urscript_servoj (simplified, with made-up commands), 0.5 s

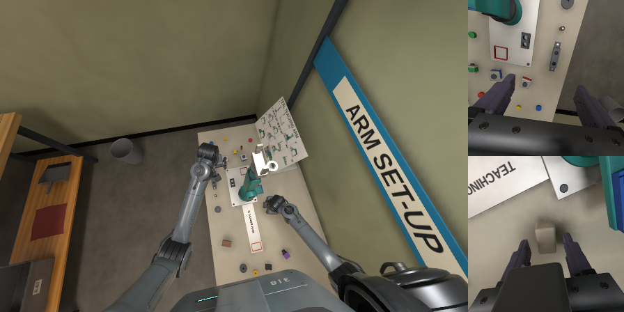R joints -19 14 -16 82 -15 -58 -44, 233 -228 812, 0 0 -100, 97 -23 0, 54. L joints 12 -6 -25 86 -2 -99 28, 461 42 1049, 0 0 -100, 0 100 0, 94. Torso joints 712. Base. Camera 215 -11 1819, 36 -7 -93, -19 -98 0
right: servoj([-0.3397, 0.2512, -0.2869, 1.4286, -0.2538, -1.0156, -0.7679])
right: rq_move(109)
left: servoj([0.2031, -0.1016, -0.4294, 1.5024, -0.0400, -1.7291, 0.4800])
left: rq_move(0)
set_torso([0.712])
set_base([0.000, 0.000, 0.0000])

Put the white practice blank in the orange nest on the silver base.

right: servoj([-0.3066, 0.2261, -0.2958, 1.3241, -0.1966, -0.9488, -0.7437])
